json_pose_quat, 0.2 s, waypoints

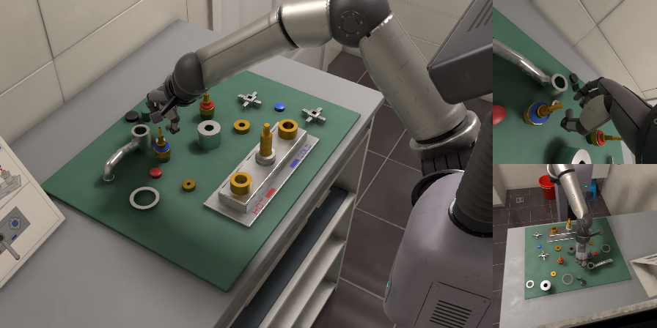R 613 -203 45, 0 0 -100, 89 -46 0, 12, tips 14 22 91, 14 57 92, 5 37 63, -8 34 55. Camera 148 544 815, 26 -66 -71, -93 -37 1
{"arm": {"position": [0.613, -0.203, 0.045], "rotation": [0.000, 0.855, 0.519, -0.001], "gripper": 0.012, "thumb": [0.014, 0.022, 0.091], "index": [0.014, 0.057, 0.092], "middle": [0.005, 0.037, 0.063], "ring": [-0.008, 0.034, 0.055]}}

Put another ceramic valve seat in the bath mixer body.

{"arm": {"position": [0.613, -0.203, 0.032], "thumb": [0.014, 0.022, 0.090]}}
